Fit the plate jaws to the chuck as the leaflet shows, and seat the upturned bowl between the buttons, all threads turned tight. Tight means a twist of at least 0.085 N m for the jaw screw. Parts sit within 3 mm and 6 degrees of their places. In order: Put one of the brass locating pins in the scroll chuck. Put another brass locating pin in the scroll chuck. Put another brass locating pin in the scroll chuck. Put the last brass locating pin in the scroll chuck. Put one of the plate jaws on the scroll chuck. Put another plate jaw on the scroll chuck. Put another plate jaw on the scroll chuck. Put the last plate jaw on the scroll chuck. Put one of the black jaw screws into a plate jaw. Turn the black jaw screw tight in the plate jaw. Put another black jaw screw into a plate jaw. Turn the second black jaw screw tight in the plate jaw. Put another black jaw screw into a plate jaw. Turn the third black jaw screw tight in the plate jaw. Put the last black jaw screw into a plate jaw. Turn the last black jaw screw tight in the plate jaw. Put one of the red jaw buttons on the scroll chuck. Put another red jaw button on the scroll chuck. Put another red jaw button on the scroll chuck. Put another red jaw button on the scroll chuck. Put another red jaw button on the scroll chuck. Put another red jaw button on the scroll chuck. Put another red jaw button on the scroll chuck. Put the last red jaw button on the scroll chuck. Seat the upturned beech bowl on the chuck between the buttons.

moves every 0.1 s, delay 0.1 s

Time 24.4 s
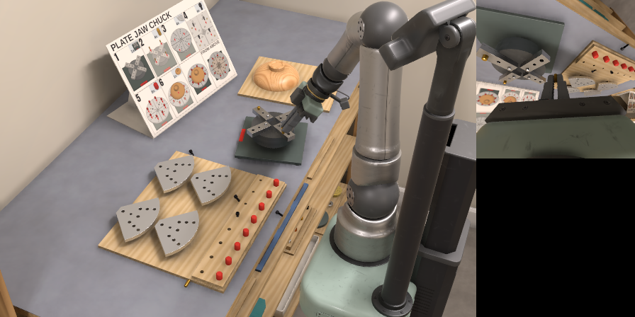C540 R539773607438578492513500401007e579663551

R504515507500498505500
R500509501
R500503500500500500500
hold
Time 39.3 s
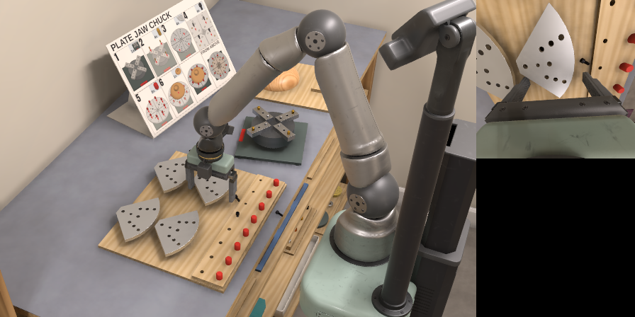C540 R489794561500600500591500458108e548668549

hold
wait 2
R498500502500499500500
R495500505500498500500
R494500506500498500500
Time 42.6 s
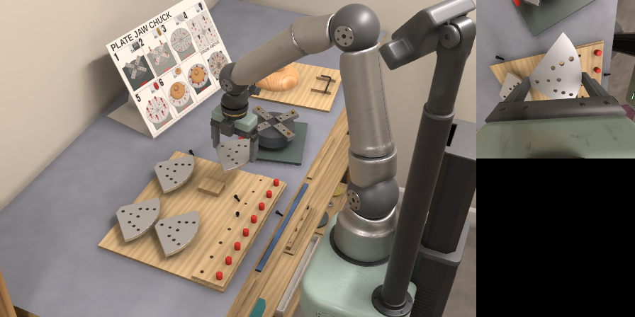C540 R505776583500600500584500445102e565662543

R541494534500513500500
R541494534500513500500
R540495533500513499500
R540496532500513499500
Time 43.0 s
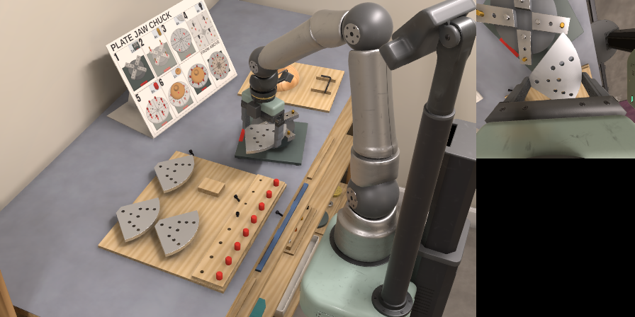C540 R523773598499600500571500430102e570661542

R538499530501512500500
R525508521501508500500
R512515510500504499500
R503511503
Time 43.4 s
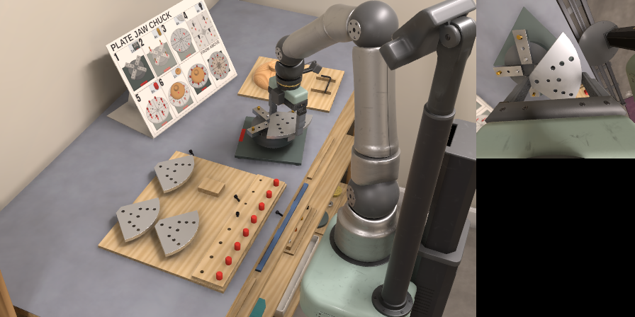C540 R539775611500600500558500418102e572662547

R501503500
hold
hold
hold
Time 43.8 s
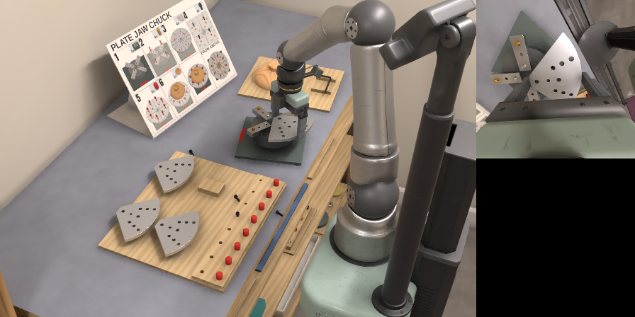C540 R539777611500600500557500418102e572662548

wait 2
R500504500
R500508500
R500509500
R500508499
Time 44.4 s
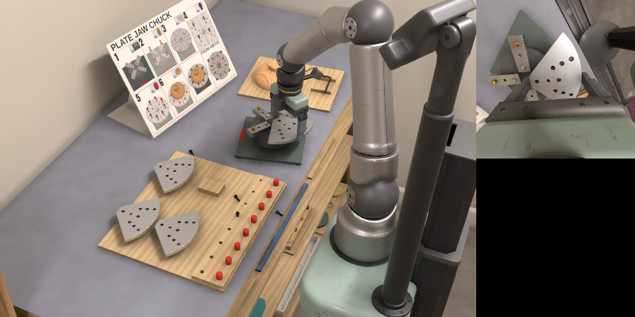C540 R539780611500600500557500418102e572663549

R500506499
hold
hold
R500501500500500500510
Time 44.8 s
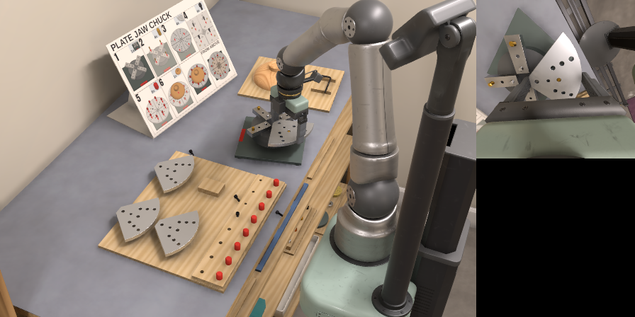C540 R539781611500600500557500418102e571663551

hold
hold
hold
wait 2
R499488500
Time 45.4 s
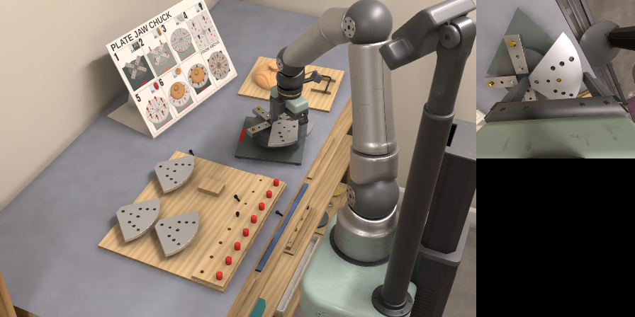C540 R539782611500600500557500418110e571663551

R496476499
R481478492500497500500
R463487486500493500500
R453497483500490500500
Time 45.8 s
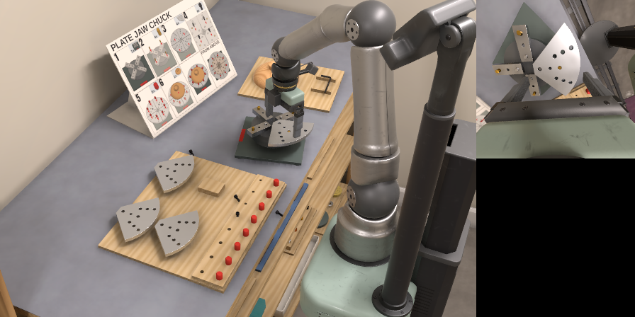C540 R533774609500600500560500420110e572662546

R451504482500490500500
R449508482500490500500
R449508482500490501500
R450507482500490501500e482509514
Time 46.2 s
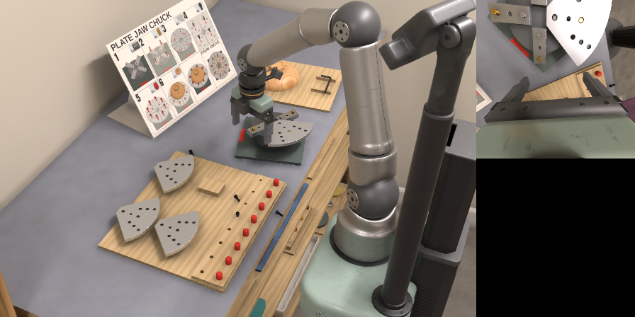C540 R511775601501600500572500430110e565664549

R450507481500490500500
R450507481500490500500
R449507481500490501500
R450508482500491501500
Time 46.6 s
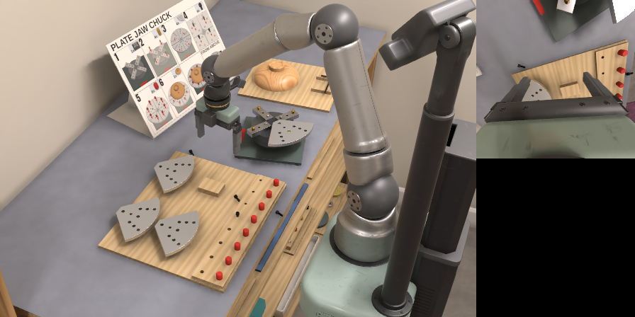C540 R489778593500600500582500442110e555668555

R451508482500490500500
R451508482500490500500
R454510483500491501500
R468515489500494501500
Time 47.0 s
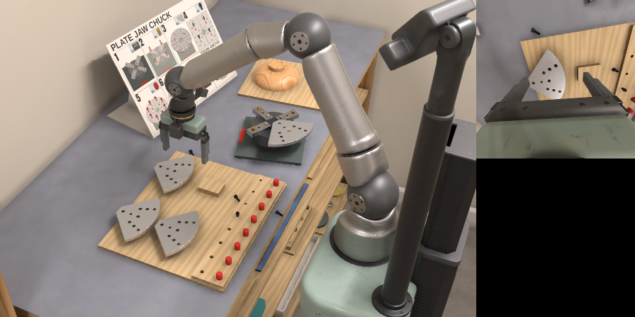C540 R467782585500600500589500455110e542676559

R485518495500497500500
R495512499
hold
R500500500
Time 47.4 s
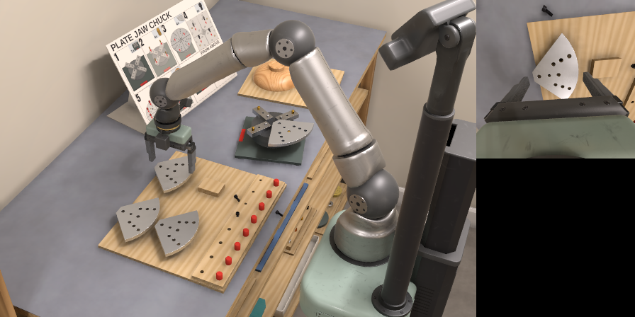C540 R461788583501600500591500459110e534681561

hold
hold
R501507500
R501513500
R501515499
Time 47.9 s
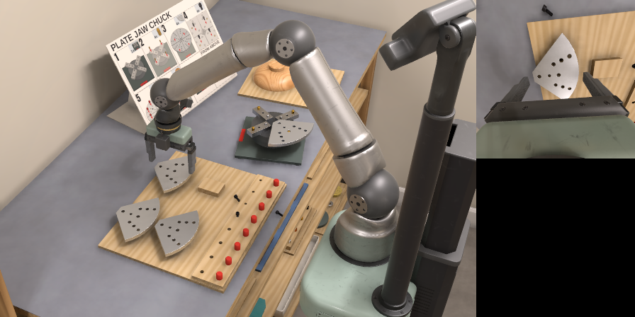C540 R461790583500600500591500459110e533682562

R500512499
R500507500
hold
hold
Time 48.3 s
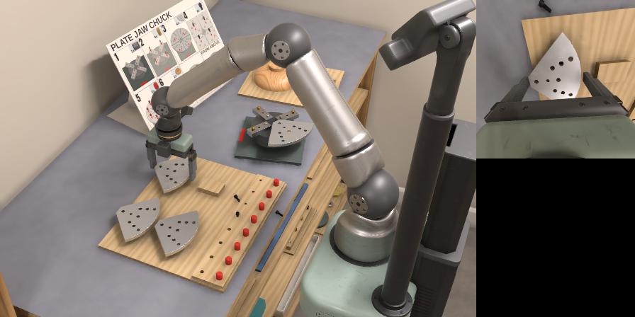C540 R461794582500600500591500459110e532683563

R500500500500500500460
R500500500500500500460
R500500500500500500460
R500500500500500500490
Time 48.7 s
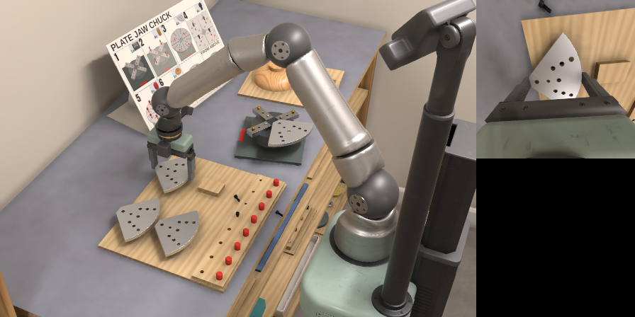C540 R461794582500600500591500459102e532683563

R500500500500500500490
R500500500500500500490
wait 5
R500489500
R501477501500502500500
R508468505500509500500
R516467510500517500500
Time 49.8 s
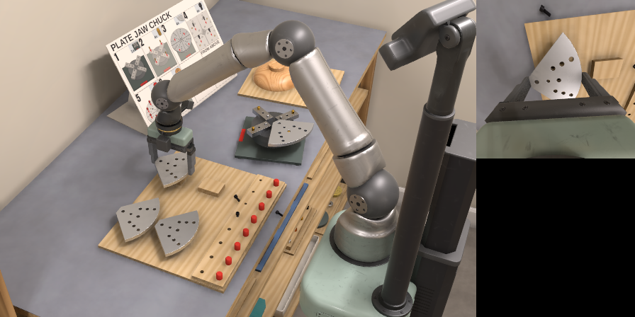C540 R462788583500600500590500456102e534681561

R522476513500523500500
R525488514500526500500
R525494515500527500500
R526494515500528500500
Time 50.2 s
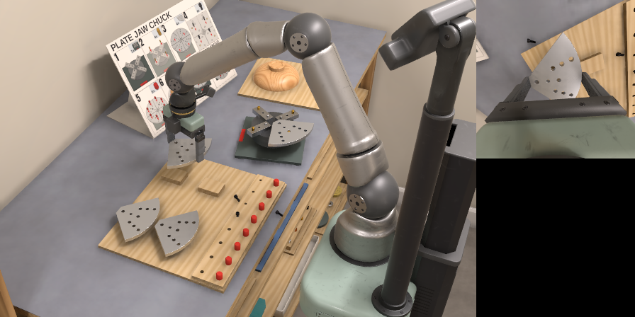C540 R471779589500600500568500427102e542675557

R526495515500528500500
R525495515500527500500
R525495515500527499500
R526495515500527499500
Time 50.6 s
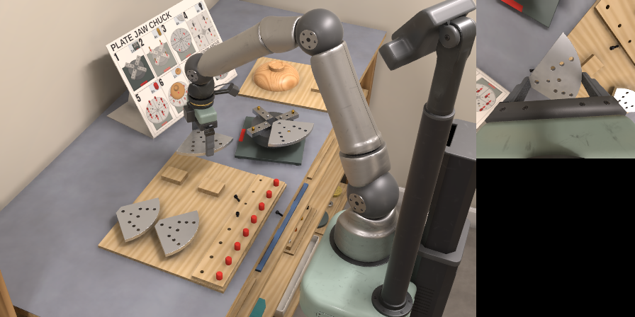C540 R483777595500600500532500405102e548671554

R526495515500527500500
R526495515500527500500
R525495514500527500500
R525495514500527500500
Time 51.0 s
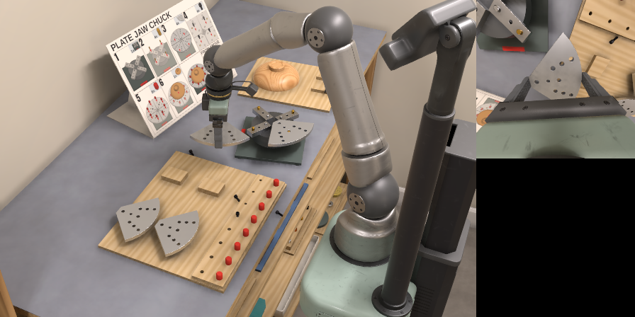C540 R494775602500600500490500400102e552668552

R525494515500527500500
R525495515500527500500
R526495515500527500500
R526495515500527500500
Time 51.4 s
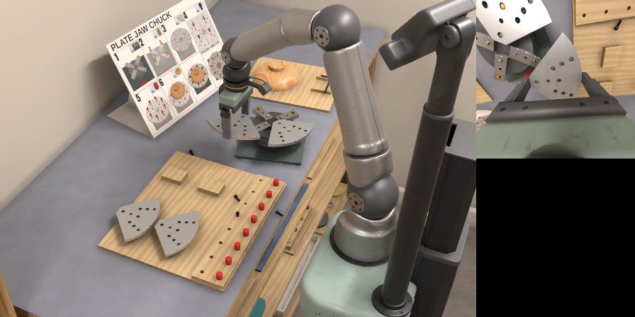C540 R505773608500600500450500413102e556667551

R525498515500527500500
R523502513500525500500
R516509509500517500500
R508514505500509500500
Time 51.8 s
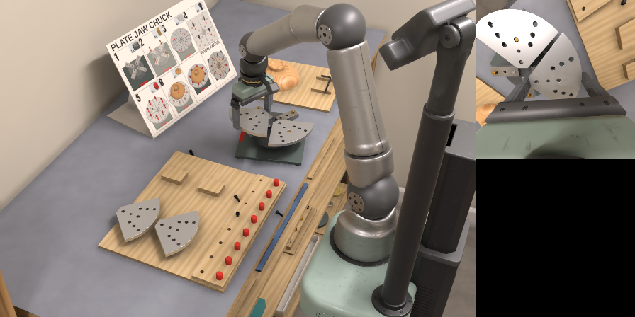C540 R516774614500600500421500439102e558666550

R503510502
R501503501
hold
hold
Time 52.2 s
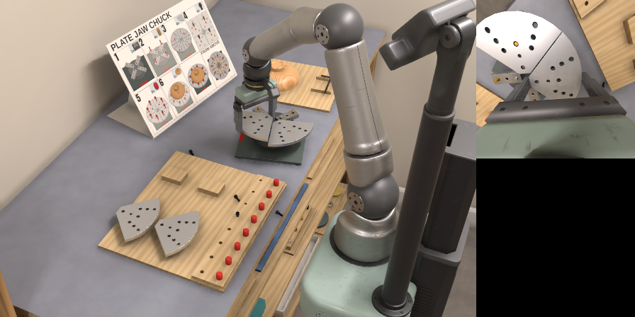C540 R517777615500600500418500443102e557667552

hold
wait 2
R500504499
R500508499
R500509499
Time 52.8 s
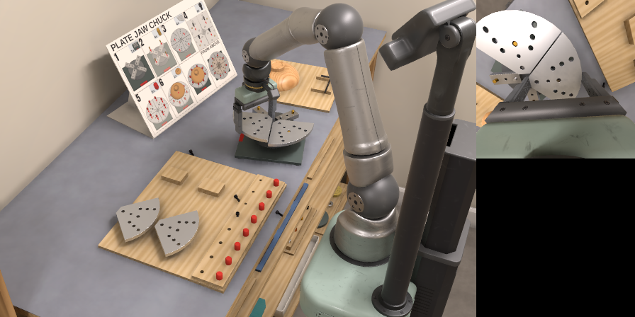C540 R517779615500600500418500442102e557667553

R500508499
R500505500500501500500
hold
hold
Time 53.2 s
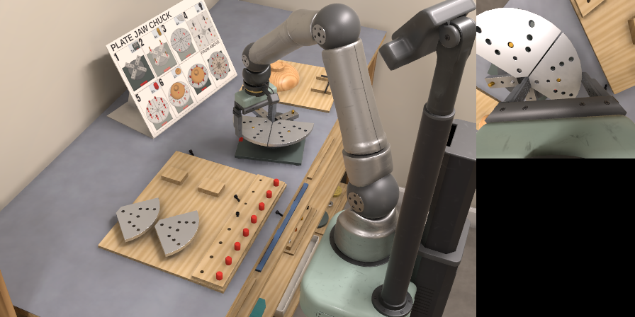C540 R517781615500600500418500443102e556668554

R500501500500500500510
hold
hold
hold
hold
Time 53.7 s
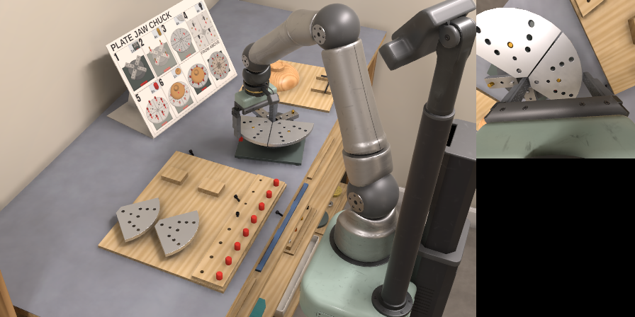C540 R517782615500600500418500443110e556668554

hold
R500488499
R498477496500501500500
R490480481500507500500
R480490465500513500500
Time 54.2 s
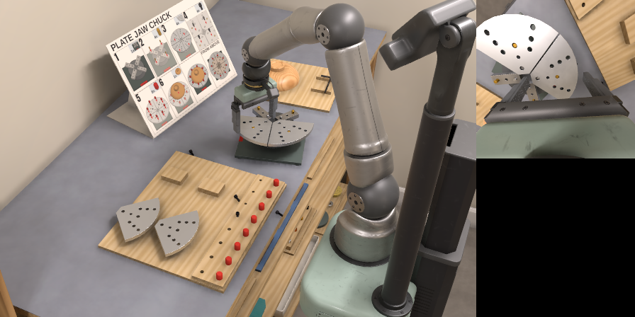C540 R516775613500600500417500445110e558666552

R475497456500515500500
R475503454500516500500
R474506453500517500500
R474506453499517500500
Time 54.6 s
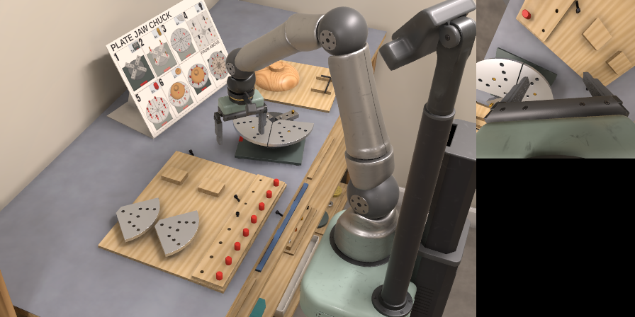C540 R504775591500600501405500469110e557663541

R475505453499516500500
R474506454500516500500
R474506453500516500500
R474506453499517500500
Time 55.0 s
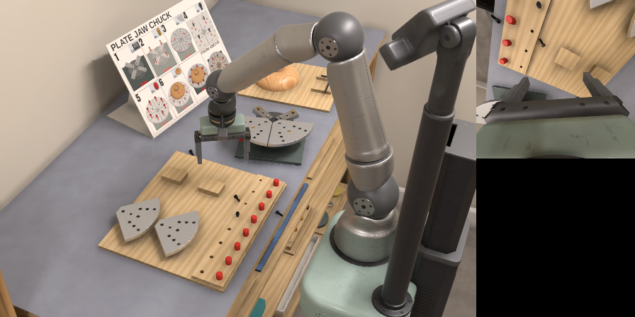C540 R494778573500600501400500491110e555663536

R474505454500517500500
R474505454500517500500
R474505453500516501500
R474506454500516501500
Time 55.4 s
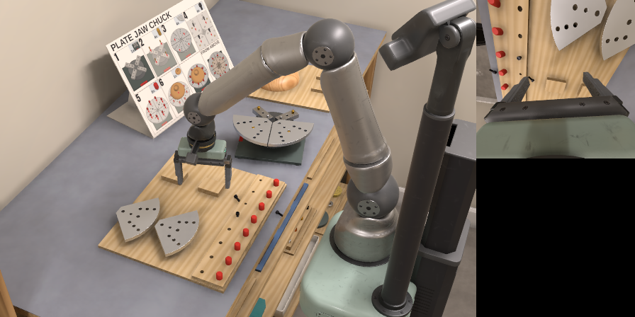C540 R482780553501600500401501517110e549664531

R475507454499516500500
R477509457499515500500
R484514471500511501500
R492518486500506501500e486507500
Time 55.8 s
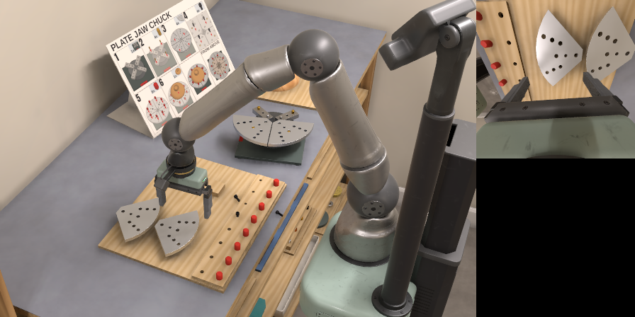C540 R471785533500600500408500540110e540668524

R498512495
R500504499
hold
hold
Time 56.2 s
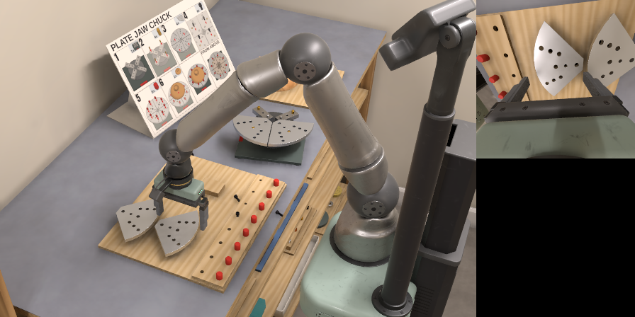C540 R471788531500600500409500541110e538669525

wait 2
R503505505
R506511509
R504514507
R502513503
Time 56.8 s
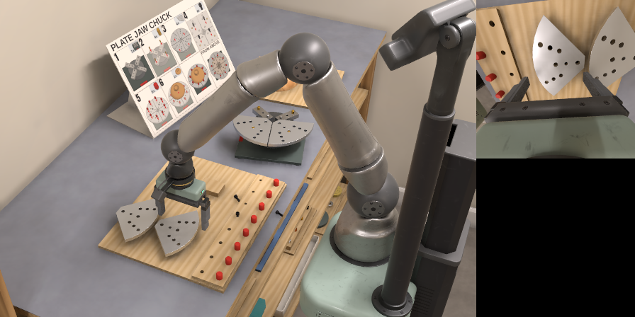C540 R472791534500600500409500541110e536669526

R504508499
R506503498
R506500497
R506500497
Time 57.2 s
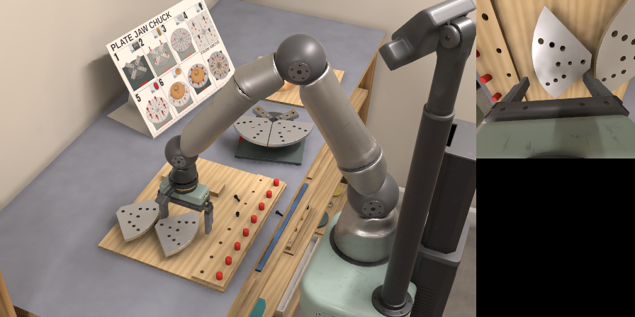C540 R474794534500600500409500541110e536670526

R504500498
R502500499
hold
hold
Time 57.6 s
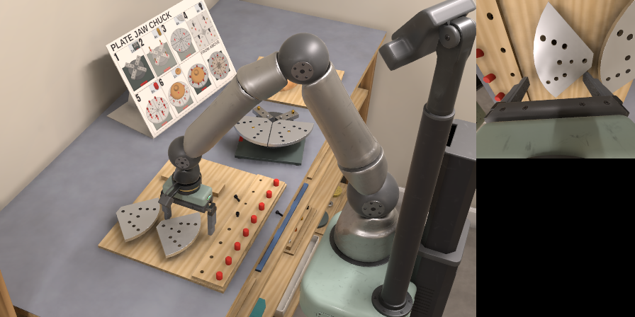C540 R475794533500600500409500542110e537669526

hold
R496501500
R492501500500501500500
R491501500500502500500
R492500499500502500500
